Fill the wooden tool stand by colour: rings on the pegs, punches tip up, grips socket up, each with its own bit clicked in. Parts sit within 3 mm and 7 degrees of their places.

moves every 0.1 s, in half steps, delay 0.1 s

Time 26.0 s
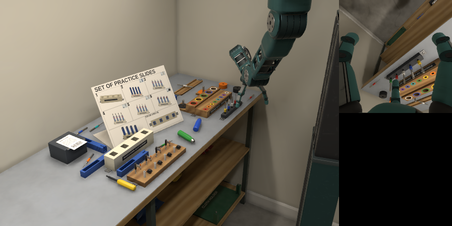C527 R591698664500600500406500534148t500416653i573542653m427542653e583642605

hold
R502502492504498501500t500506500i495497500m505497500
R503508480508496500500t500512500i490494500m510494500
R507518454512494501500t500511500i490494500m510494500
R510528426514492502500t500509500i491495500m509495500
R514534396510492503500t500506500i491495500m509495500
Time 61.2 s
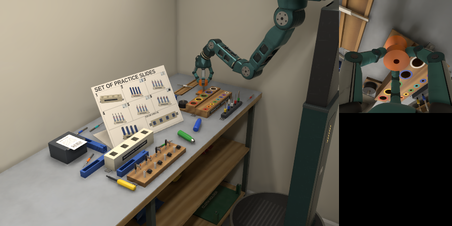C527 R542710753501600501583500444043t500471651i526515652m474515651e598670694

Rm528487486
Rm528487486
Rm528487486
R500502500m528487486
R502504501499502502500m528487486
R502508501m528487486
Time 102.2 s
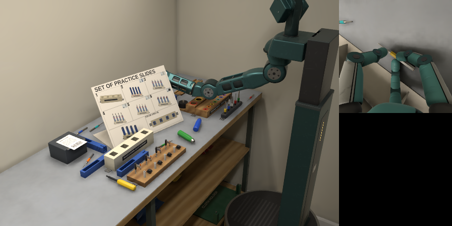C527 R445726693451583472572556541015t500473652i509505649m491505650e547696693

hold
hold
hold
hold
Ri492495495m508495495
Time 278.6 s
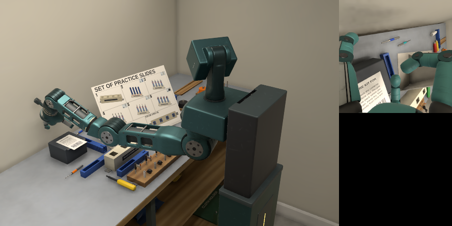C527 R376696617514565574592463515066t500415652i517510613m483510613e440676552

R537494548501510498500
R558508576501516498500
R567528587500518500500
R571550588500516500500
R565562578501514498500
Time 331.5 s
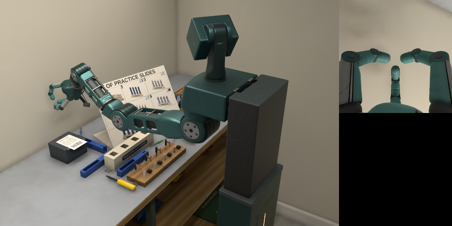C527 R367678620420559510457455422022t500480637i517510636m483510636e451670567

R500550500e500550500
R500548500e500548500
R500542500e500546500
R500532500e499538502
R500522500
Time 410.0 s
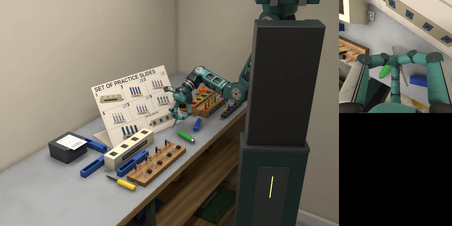C527 R501711642470592475571539559003t500497638i512507637m489507637e573665616

Rm510494492
R501496504
R502480521508498502500
R505460543518496503500
R513450572525496499500t500508494i490495492m510495492
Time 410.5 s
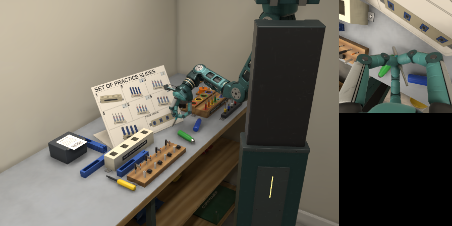C527 R501709645469593478570538561003t500497638i512507637m489507637e573665617

R524448594528498495500
R533452605527502491500
R543458605527504487500
R552466604523508484500t500507495i489495492m511495492
R561472600520510481500
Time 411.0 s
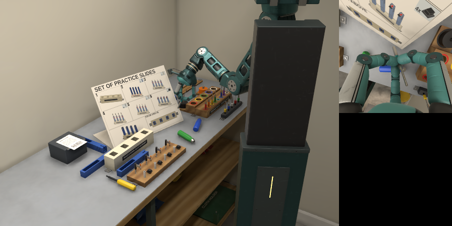C527 R509697670476597500572518567003t500498638i512507637m489507637e571661626

R569480596515512477500i489495491m511495491
R576486592511514476500i489495491m511495491
R582494587509516475500i489495491m511495491
R587502582506518477500i489495491m511495491
R593510576504522476500t500506496i488495491m511495491
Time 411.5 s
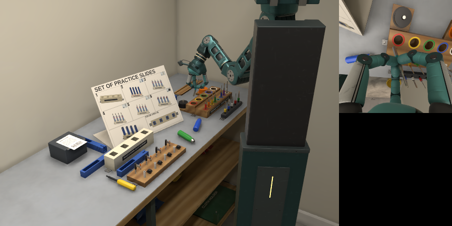C527 R527693692494599512580498560003t500498639i512507637m489507637e571654638

R597518570503524476500i488495491m512496491
R597530562501524475500i488495491m512496491
R595540555498524477500i488496491m512496491
R574546539498522483500i488496491m512496491
R550544522499518489500i488496491m512496491
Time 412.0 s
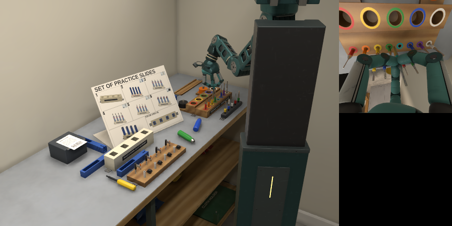C527 R554700710519598511589478540002t500498639i512507637m489507637e577648647

R525530507500510494500i488496491m512496491
Rt500506497i488496491m512496491
Ri488496491m512496491
R498500499i488496490m512496490
Ri487496490m512496490
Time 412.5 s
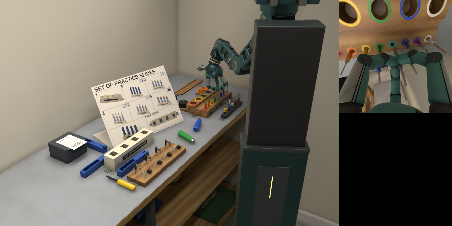C527 R559705712523597509590475535002t500498639i512507637m489507637e578647649

Ri487496490m512496490
R499502502498506506500t500505496i487496490m513496490
R499506502497510512500i487496490m513496490
R499510502497508510500i487496490m513496490
R500512500i487496490m513496490
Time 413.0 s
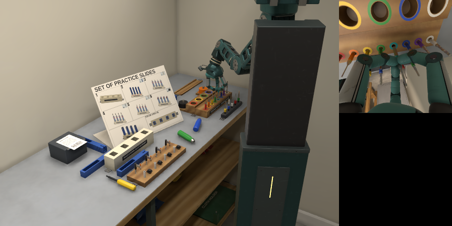C527 R559707712519598507593480532003t500497639i512507637m489507637e579647650

R500512500i487496490m513496490
R500512500i487496490m513496490
R500512500i487496490m513496490
R500510500i487496490m513496490
R500512500i487496490m513496490
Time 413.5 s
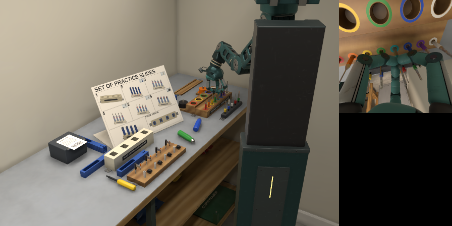C527 R559710712518598507593481531003t500497639i512507637m489507637e580647650

R500512500i487496490m513496490
R500512500i487496490m513496490
R500510500i487496490m513496490
R500510500i487496490m513496490
R500512500i487496490m513496490
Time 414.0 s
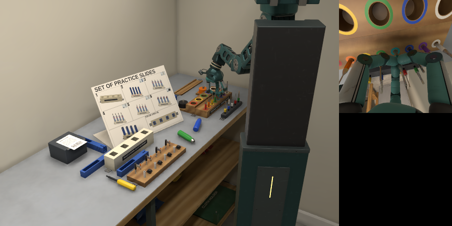C527 R559713712518598507593481531003t500497639i512507637m489507637e580646650

R500512500i487496490m513496490
R500512500i487496490m513496490
R501512498i487496490m513496490
R501510498i487496490m513496490
Ri487496490m513496490
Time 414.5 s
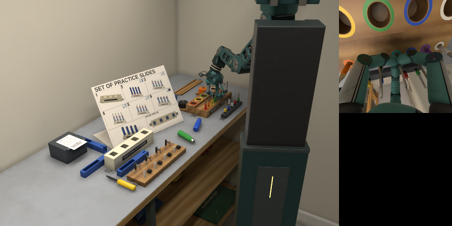C527 R559716712518598507593481531003t500497639i512507637m489507637e580646650

Ri487496490m513496490
Ri487496490m513496490
Ri487496490m513496490
Rt500503498i492498495m508498495
Rt500501500i499500500m501500500
Rt500499500i501500500m499500500
Rt500498500i502501500m498501500
Rt500497500i502501500m498501500
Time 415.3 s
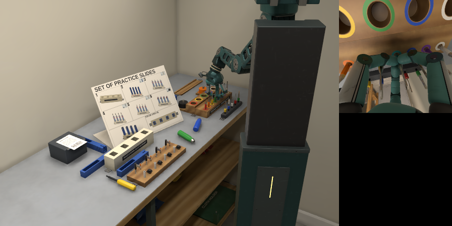C527 R559716712518598507593481531004t500497639i512507637m488507637e580646650

Rt500497500i503502500m497502500
Rt500489499i506504500m494504500
Rt500487498i507504499m493504499
Ri504502500m496502500
Ri500500499m500500499
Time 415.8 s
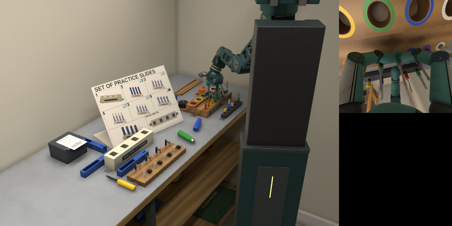C527 R559716712518598507593481531023t500484638i519511637m481511636e580646650

Rt500499499i497499500m502499500
Ri497498500m503498500
hold
hold
hold
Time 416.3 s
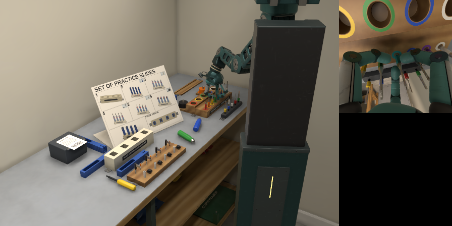C527 R559716712518598507593481531021t500482636i517510637m483510637e580646650

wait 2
R500488500
R500474500
R499460502
R500448500
R500434500
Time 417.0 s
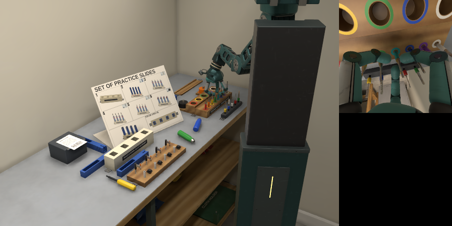C527 R559712712518598507593481531020t500482636i516509637m484509636e580647650

R500432500
R500454500
R500482500
hold
hold
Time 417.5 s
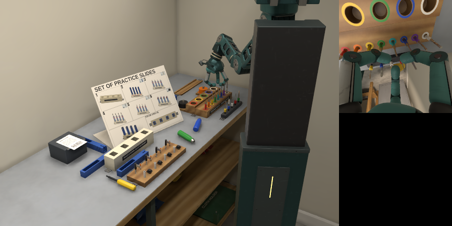C527 R559699712518598507593481531020t500482636i516509637m484509636e580647650

Rt500497502i502501502m498501502
Rt500484512i514508512m486508512
Rt500463517i534520518m465520518
Rt500447513i548528513m451528513
Rt500453504i542524503m458524503
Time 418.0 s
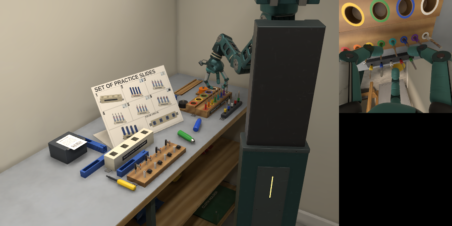C527 R559699712518598507593481531073t500455652i539523653m461523653e580646650

Rt500471498
hold
hold
hold
hold
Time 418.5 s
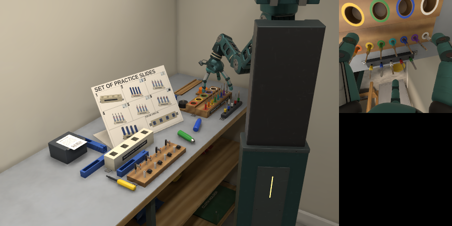C527 R559699712518598507593481531148t500416652i572542652m428542652e580646650

R496496491502498499500t500506500i497498500m503498500
R491494481504494499500t500513500i492496500m508496500
R481494466506488500500t500512500i490494500m510494500
R469496454508482500500t500509500i490494500m510494500
R460498443511480499500t500506500i490494500m510494500
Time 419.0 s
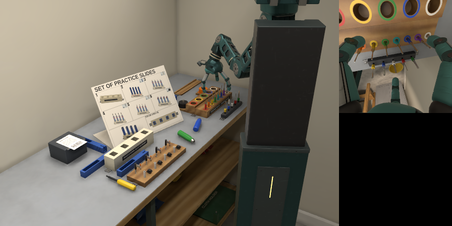C527 R556698708518598511591479536128t500429652i563536653m437536653e579650646

R455502438513478499500t500504500i490494500m510494500
R451504430512478501500t500505500i490494500m510494500
R450506426512478503500t500506500i490494500m510494500
R452506425512478503500t500508500i490494500m510494500
R455508423512478503500t500508500i490494500m510494500
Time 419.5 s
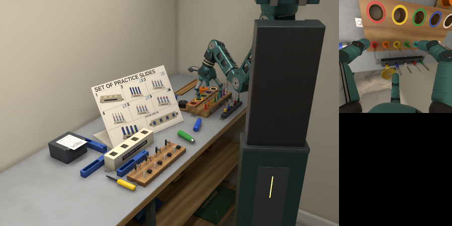C527 R544699691514596525583475550098t500438653i548528653m452528653e576660630

R455508421511478505500t500508500i490494500m510494500
R458508420509478505500t500508500i490494500m510494500
R462508419509478505500t500508500i490494500m511494500
R465510418509480507500t500511500i491495500m509495500
R469510417509480507500t500512500i495497500m505497500
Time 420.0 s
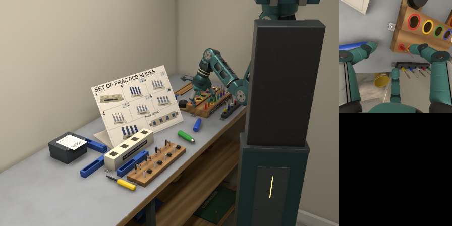C527 R533701671504593536573472563066t500451653i533519653m468519653e578667613

R471510417509480507500t500512500i497498500m503498500
R474512416508478508500t500501500i498499500
R476512414506478508500t500508498i487493496m512493496
R478512415506478510500t500503500i499500500m500500499
R480512414506478510500t500505500m498501500
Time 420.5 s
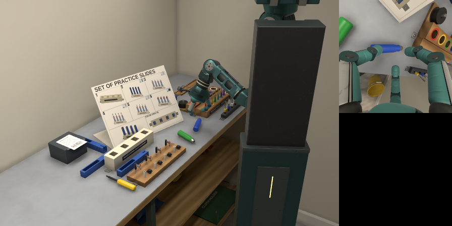C527 R525703649491590543562471573043t500464652i523513651m477513651e586671598

R482514414506478510500
R482514414506478510500
R482518414505478512500m499501501
R483520420505478512500
R479524440504482509500
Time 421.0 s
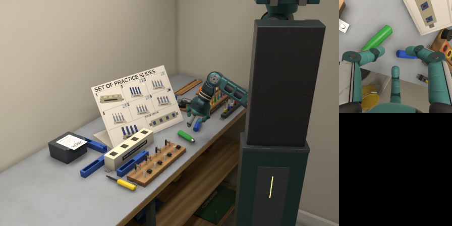C527 R520707627475586544549472582048t500467652i528516653m472516652e598671588

R477524463502488507500
R484516481
R493506494499498502500
hold
hold
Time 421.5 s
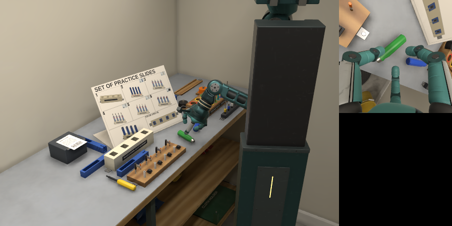C527 R516711620468584544544472585048t500467652i528516653m472516653e603671588

R502520501
R501538502
R501548502
R500546500
R500538500
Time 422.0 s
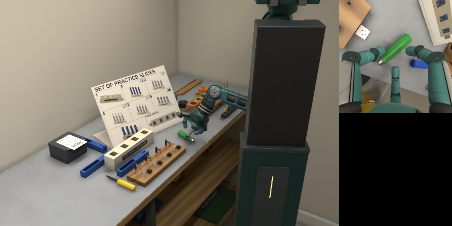C527 R516718621468584544544473585048t500467652i528516653m472516653e604671587

R500528500
R500516500
R500510500
R500504500
hold
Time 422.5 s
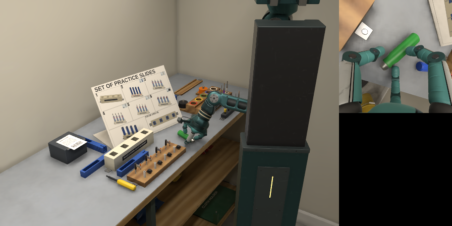C527 R516724620468584544544473585048t500467652i528516653m472516653e604671587

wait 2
Rt500505500i496497500m505497500
hold
Rt500505500i495497500m505497500
Rt500504500i499500500m505497500
Rt500504500m505497500
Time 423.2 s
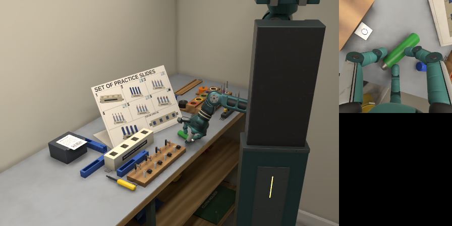C527 R516724620467584544544473585038t500473652i525514653m477513653e604671587

Rt500504500m505497499
Rt500504501m505497500
Rt500501500i498499499m501499499
Rt500505498i491495497m507496497
Rt500510495i486492494m513492493
Rt500511495i485491494m515491492
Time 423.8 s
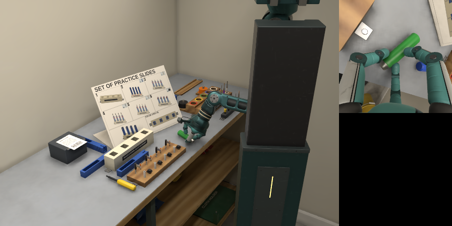C527 R516724620467584544544473585032t500476653i524514652m481511653e604671587

Rt500506497i492495497m509495495
Rt500504498i497498500m507496497
hold
Ri498499500
hold
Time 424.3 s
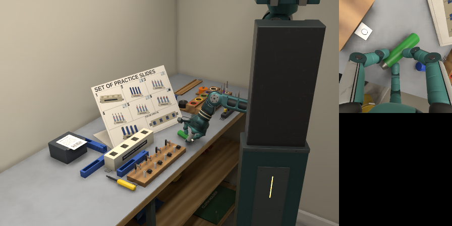C527 R516723620467583544544472585029t500477652i521512651m482511652e605670587

hold
R500492500m506495497
R500480500m506494497
R499462502t500505498m507494497
R500446500t500506498i495497498m507494496
R500428500t500508497i494496497m509493495
R500422500t500509497i494496497m510492495
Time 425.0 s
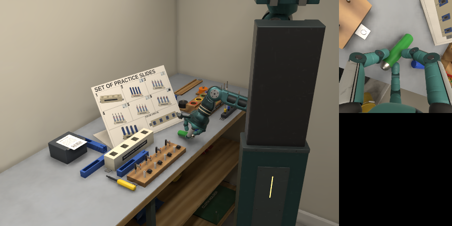C527 R516717621467584544544473585027t500477652i518511651m482510652e604671587

R500430500t500510496i495497498m510492495
R500446500t500511496i496498499m511491494
R498470499i496498498m513490493
Rt500512495i497498498m514490492
R500500500t500513495i497498499m515489492
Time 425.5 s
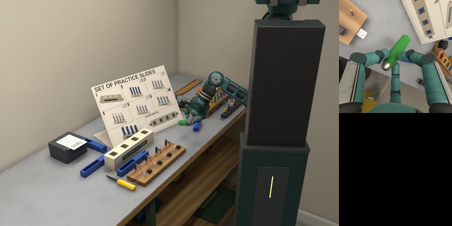C527 R516701620467584544544473585020t500478652i511506647m482510652e601671588

Rt500513494i497499499m515489492
R501496502500502500500m515489491
R506474514496510501500m515489491
R511450534489522503500m515489491
R508436567480538505500m515489491
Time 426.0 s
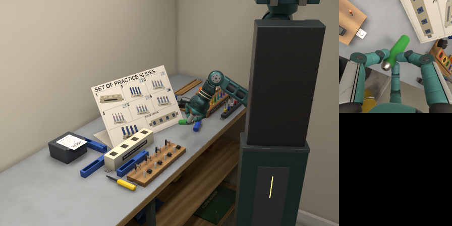C527 R517700621469584544546474585018t500478652i508505646m483510652e600671589

R502434596473552507500m515489491
R499438616469560508500m515489491
R499446622468562510500m515489492
R505454624470560510500m515489492
R511458624470556512500m515489492
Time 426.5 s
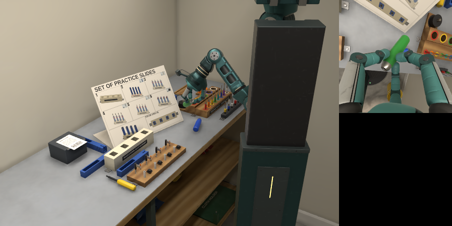C527 R518684645480592533580496560018t500478652i508505646m483510652e583670601

R517460625467556514500m515489492
R523462625467556516500m515489492
R530466625464556517500m515489492
R537470622464554519500m515489492
R543470620463554521500m515489492
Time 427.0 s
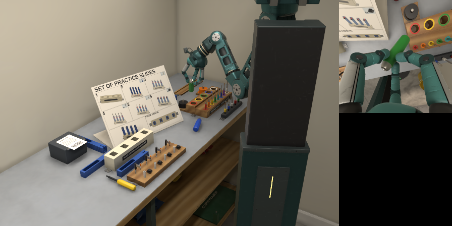C527 R523674676480597514598518512018t500478652i508505646m483510652e576663625

R548470617463552523500m515489492
R556472613462552525500m515489492
R559476608462550525500m515489492
R561482602460548524500m514488492
R559488593461546522500m514488492
